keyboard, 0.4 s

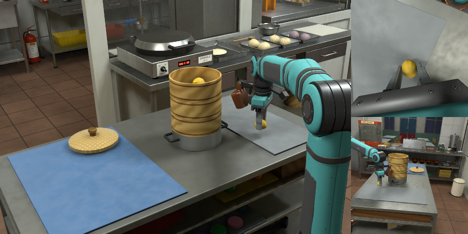R 287 680 1398, 0 100 0, -46 0 -89, 37. Base. Camera 736, -2 42 91, 100 4 0

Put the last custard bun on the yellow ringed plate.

> a10 r94 x1
